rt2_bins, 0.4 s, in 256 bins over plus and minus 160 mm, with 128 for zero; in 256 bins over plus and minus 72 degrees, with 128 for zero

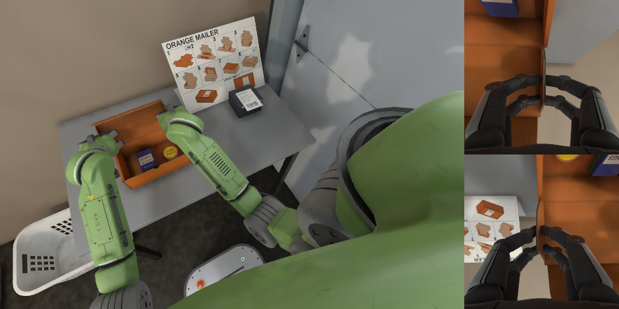R 624 -71 986, 81 3 -59, -4 100 0, 0, tips 18 -9 146, 18 3 145, -18 7 146, -18 -5 145. L 634 156 976, 82 3 -57, -3 100 0, 0, tips 18 8 129, 18 -6 130, -18 -7 131, -18 7 130. Base. Camera 92 -31 1550, 45 -24 -86, -47 -88 0

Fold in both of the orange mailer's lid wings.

0 115 133 118 132 110 113 255 128 128 128 128 128 128 128 128 128 128 127 129 112 127 117 125 104 138 255 128 128 128 128 128 128 128 128 128 128 128 128 128 128 128
